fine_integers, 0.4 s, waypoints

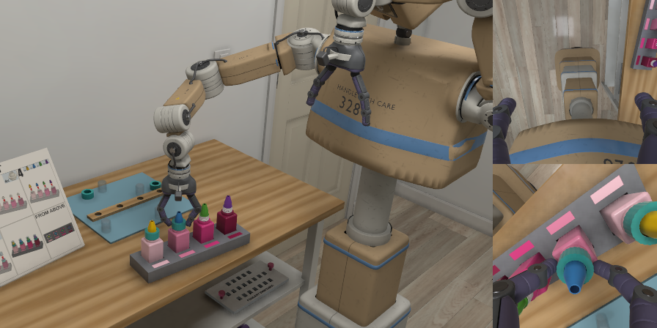R 398 -367 122, -1 1 -100, 73 -69 -2, 36, tips 0 -26 146, 0 27 146. L 283 19 549, 0 0 -100, 0 -100 0, 126, tips 0 75 146, 0 -74 147. Base. Camera 1281 675 973, -66 -61 -44, -70 71 7
39783,-36703,12242,-28727,-12412,165,3625,0,-2625,14590,0,2659,14636,28305,1906,54943,-31393,-1,40,12610,0,7455,14602,0,-7402,14656,0,0,0

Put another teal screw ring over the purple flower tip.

39783,-36703,17242,-28662,-14163,-1331,5056,0,-3425,14590,0,3287,14633,28321,1878,54935,-31402,-2,25,12610,0,7455,14602,0,-7402,14656,50,3,1
